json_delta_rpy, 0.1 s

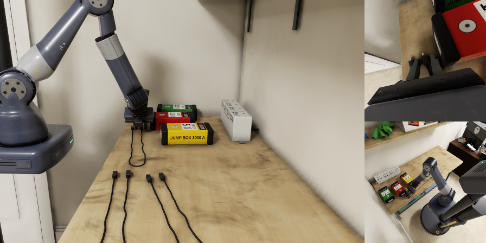R 403 283 856, -3 71 -70, 100 4 0, 29. Base. Camera 560 -882 1223, 2 96 -28, 100 -1 2

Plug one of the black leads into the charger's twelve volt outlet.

{"arm": {"grip": 0.02}}
